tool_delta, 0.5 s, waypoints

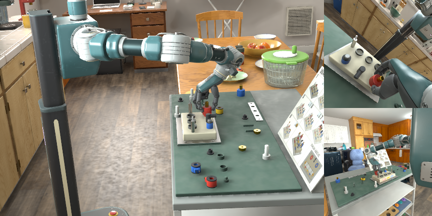R 144 662 1671, 0 100 -1, -100 0 -9, 30, tips 15 24 124, 24 68 126, 6 70 125, -10 40 66, -21 39 59. Base. Camera 1548, -2 36 93, 100 5 0

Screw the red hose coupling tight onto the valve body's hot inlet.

R501500500500499621483t503532489i498484495m499481493r500500494l501501495 B500500500
